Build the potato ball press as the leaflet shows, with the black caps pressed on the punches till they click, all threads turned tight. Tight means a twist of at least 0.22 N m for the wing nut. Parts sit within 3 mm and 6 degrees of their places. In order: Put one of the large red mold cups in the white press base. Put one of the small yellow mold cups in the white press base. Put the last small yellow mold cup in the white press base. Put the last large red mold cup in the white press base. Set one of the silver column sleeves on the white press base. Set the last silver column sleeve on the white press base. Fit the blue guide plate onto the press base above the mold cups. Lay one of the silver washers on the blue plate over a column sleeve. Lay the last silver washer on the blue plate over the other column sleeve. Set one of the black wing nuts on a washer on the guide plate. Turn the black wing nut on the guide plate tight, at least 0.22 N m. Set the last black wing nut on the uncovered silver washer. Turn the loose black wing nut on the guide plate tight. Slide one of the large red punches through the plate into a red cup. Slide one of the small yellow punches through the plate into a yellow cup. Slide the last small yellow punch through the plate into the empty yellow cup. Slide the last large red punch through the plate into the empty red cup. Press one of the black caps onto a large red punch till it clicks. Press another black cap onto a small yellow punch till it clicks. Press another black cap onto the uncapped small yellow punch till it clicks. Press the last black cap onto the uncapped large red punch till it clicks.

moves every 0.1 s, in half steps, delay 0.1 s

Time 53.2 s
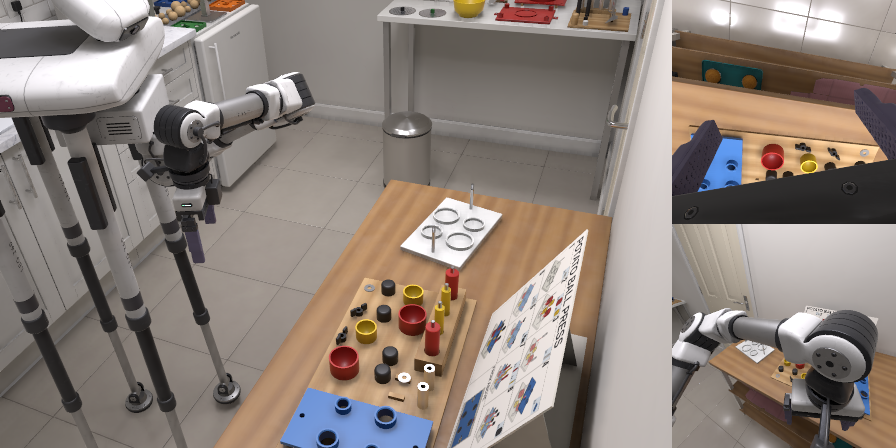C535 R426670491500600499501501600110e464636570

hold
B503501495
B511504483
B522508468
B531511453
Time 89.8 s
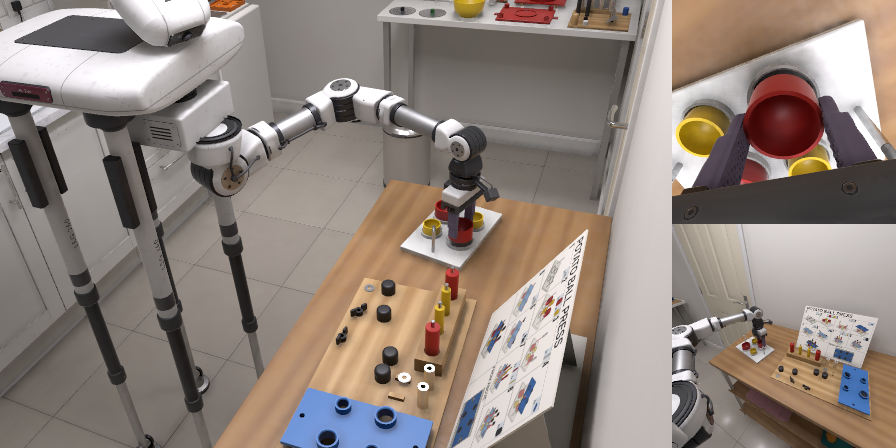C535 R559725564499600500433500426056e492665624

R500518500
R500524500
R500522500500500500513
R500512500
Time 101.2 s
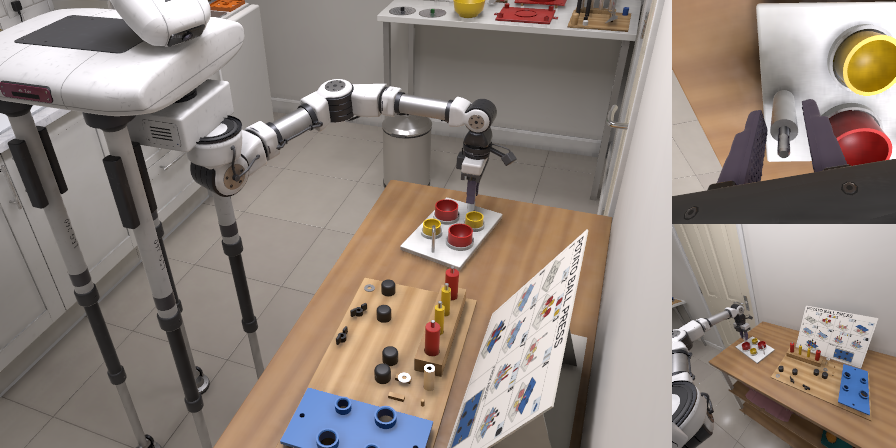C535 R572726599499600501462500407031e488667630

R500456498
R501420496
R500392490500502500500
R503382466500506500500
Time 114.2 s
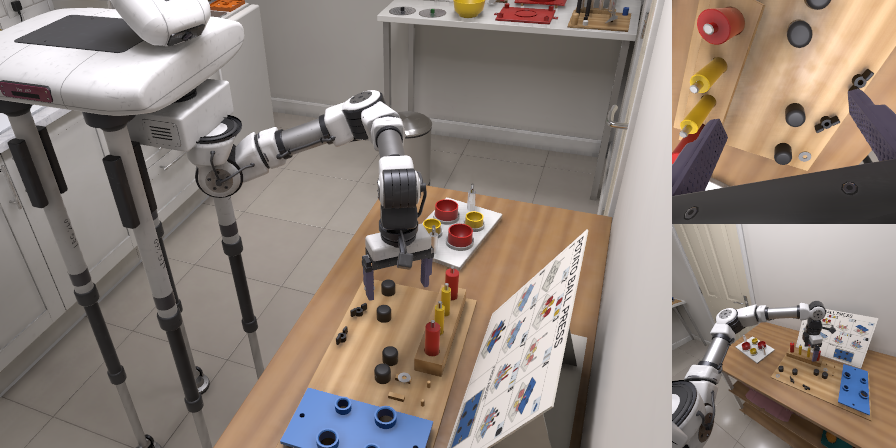C535 R513702478499600502404500470100e506652565

R455526381498494500500
R455526381498494500500
R455530383498494500500
R456538385498492498500
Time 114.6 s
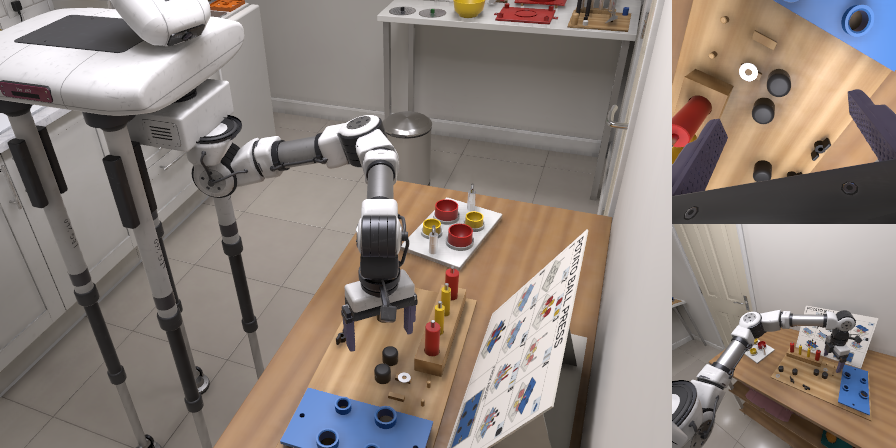C535 R502708453499600501406499466100e501655540

R461552392498492498500
R466560405
R480558439498498500500
R491548472498498500500
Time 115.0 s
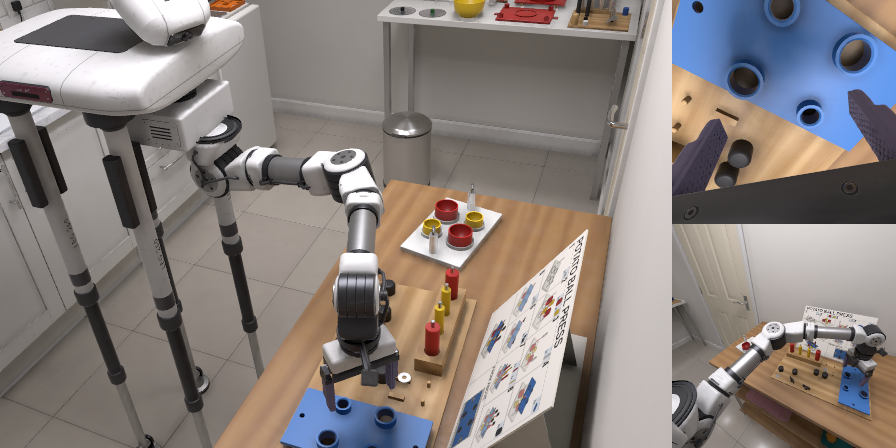C535 R494719431499600501408500462100e492663520

R500526492
hold
R500500500500500500500
hold
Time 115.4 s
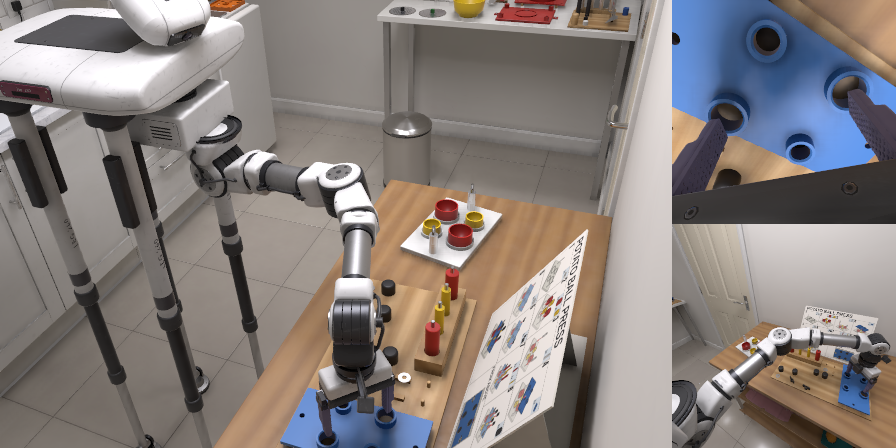C535 R493724429499600501408500461100e492664519

R500502500
R500516500
R498530500498502500500
R496538499
R498536500500500500477
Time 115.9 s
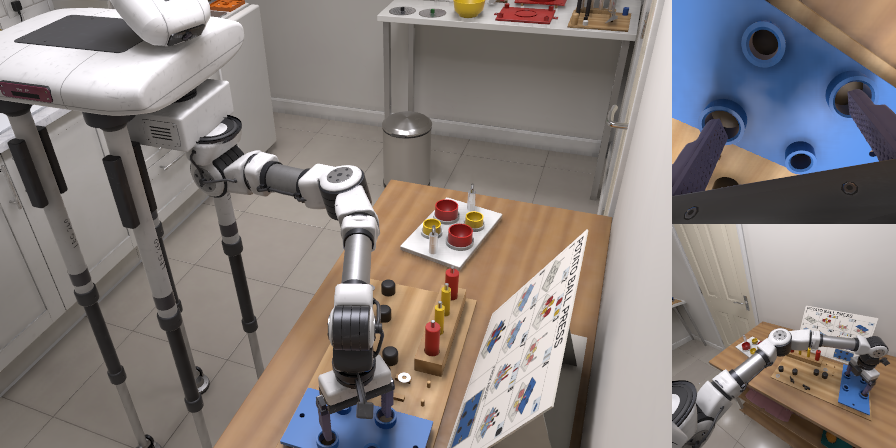C535 R493729429500600500408499462100e493667520

R500522500500500500500
hold
hold
hold
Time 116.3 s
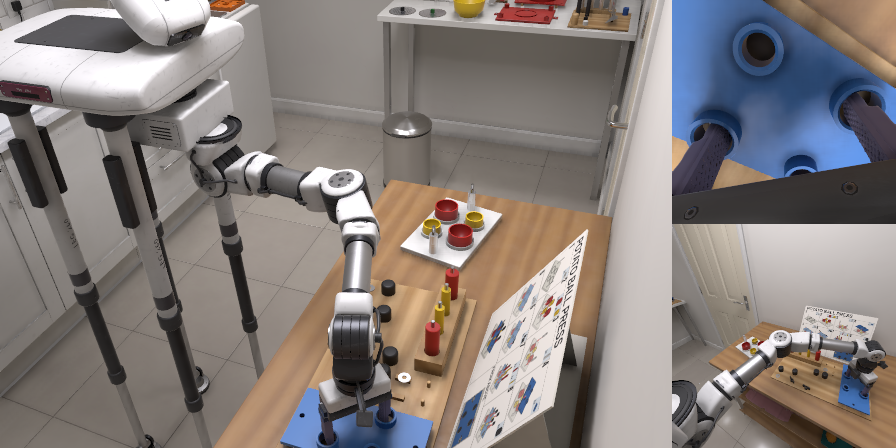C535 R493732429500600500408499462088e493668520

hold
R500496500
R500478500
R502454502
R509418518500496500500
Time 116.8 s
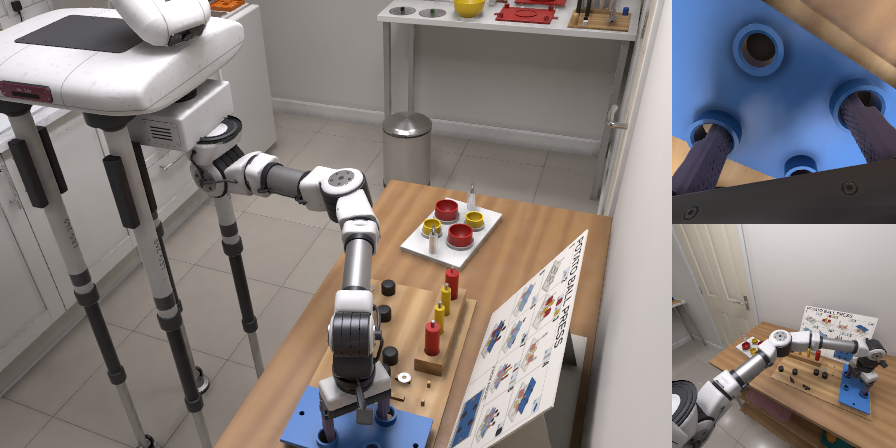C535 R493727429500600500408500462088e493666520

R516394540500490500500
R529394567500482500500
R537412587500478500500
R546434603500474500500
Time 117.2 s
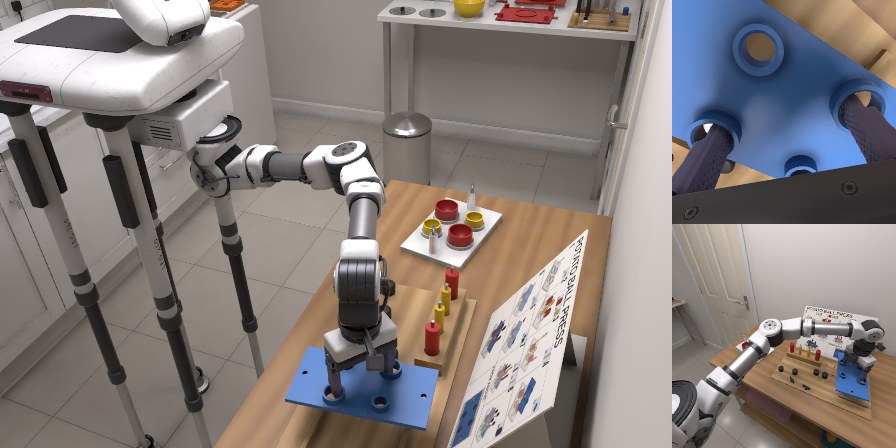C535 R499707442500600499413500451088e497654533

R549450612500470500500
R549466618502470500500e528478614
R551476621502470500500e522486613
R553484623502468502500
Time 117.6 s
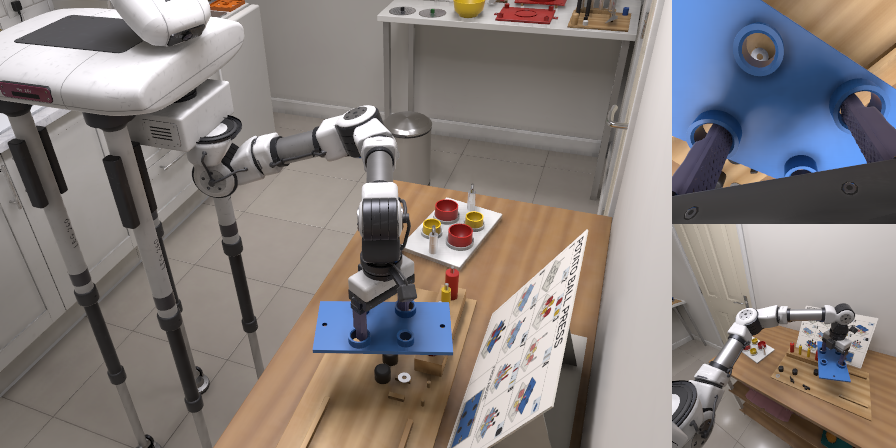C535 R509699467500600499425500433088e504649557

R553490623500468502500
R553498623500468500500
R553500623502468500500
R553504623502468500500
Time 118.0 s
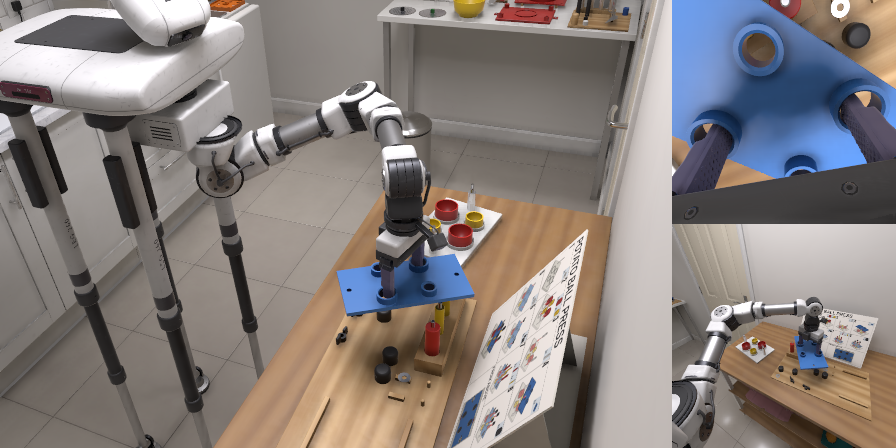C535 R521698493500600499444500417088e503647582

R553506621500468500500
R553506621500468500500
R553506621500470500500
R553508621500470500500
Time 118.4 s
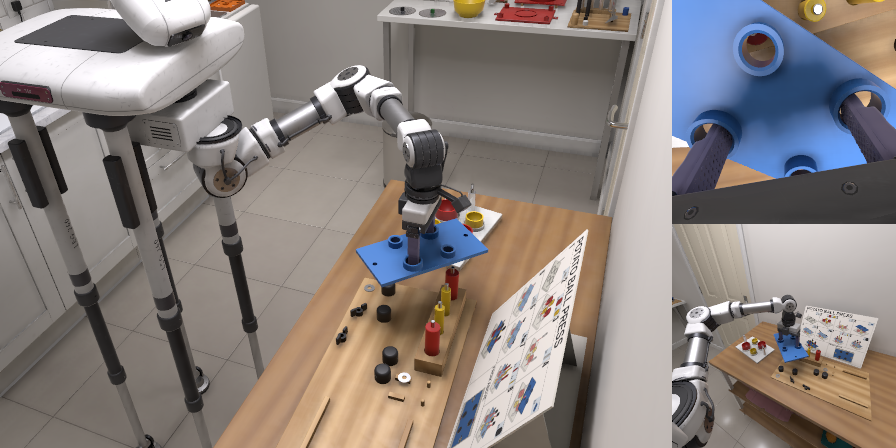C535 R532699519500600499465499407088e498647604

R551508621502468500500
R551508621502468500500
R551508621500470500500
R553508621500470500500
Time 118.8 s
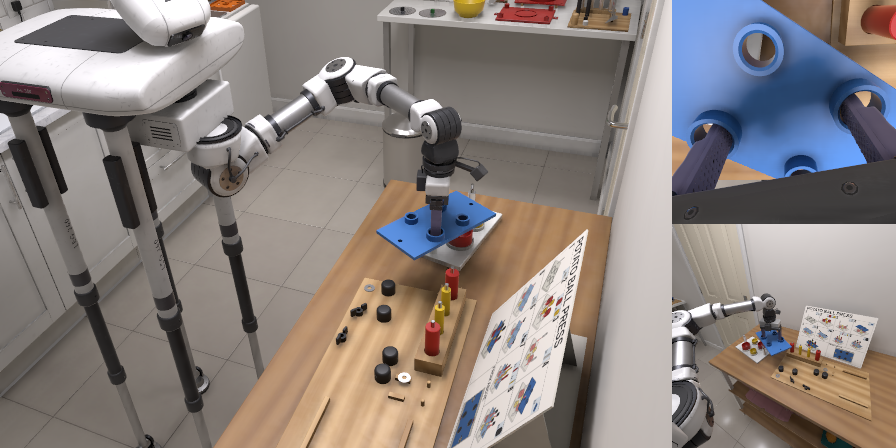C535 R544701546500600499487499401088e490649620

R553508621500468500500
R552512617502470500500
R547518608502472500500
R533526578500480500500
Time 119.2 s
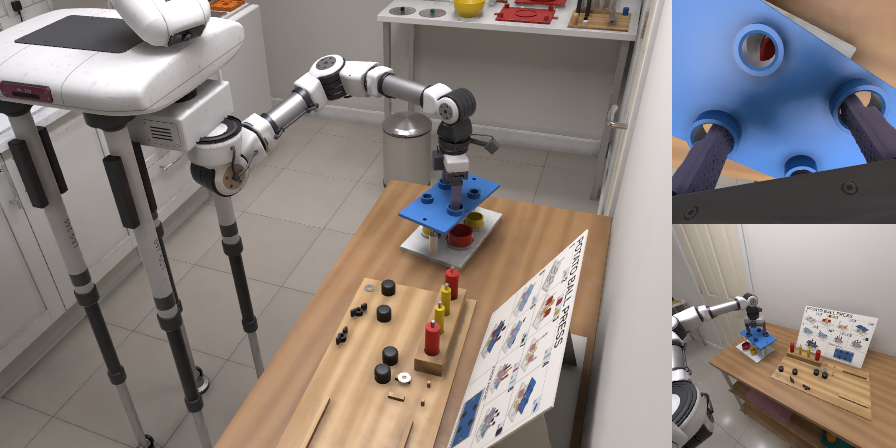C535 R555705571499600500510500400088e485651628

R519528545500488500500
R507518518
hold
hold
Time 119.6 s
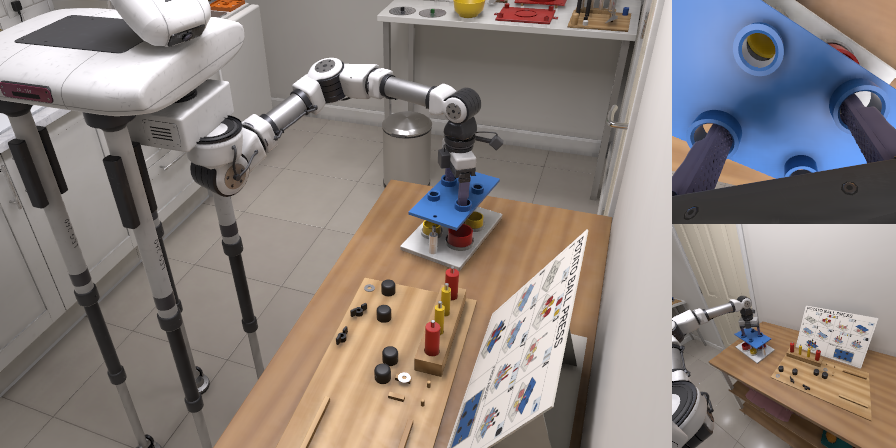C535 R557709577499600500515500401088e484653630

hold
hold
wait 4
R498510500
R498522500498500498500
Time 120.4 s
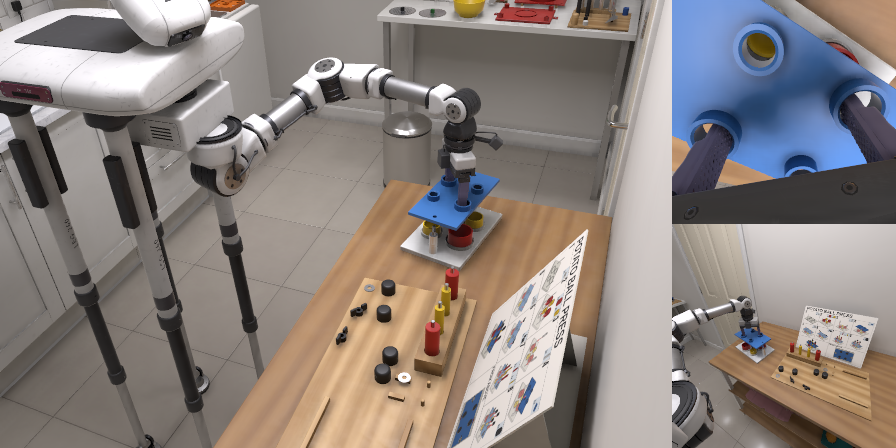C535 R557710577499600500515500401088e484654630

R498524500e500520508
R498516500
R500514500
R500514500
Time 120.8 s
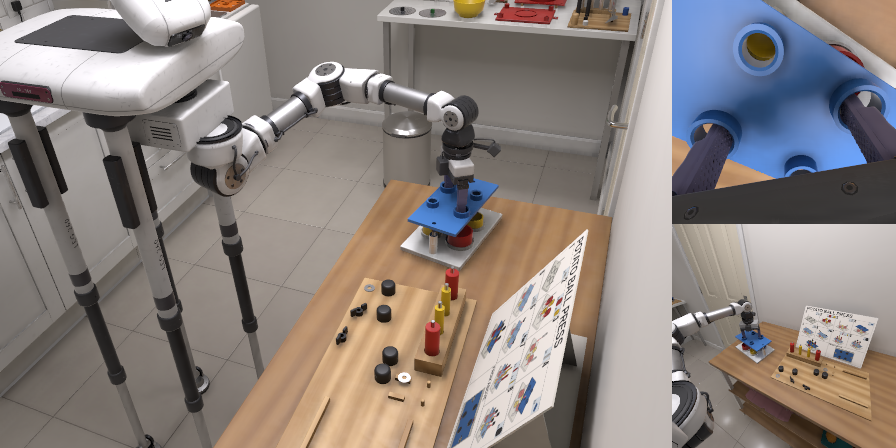C535 R557714577501600499515499401088e484657632

R500514500
hold
hold
R500500500
R500488500
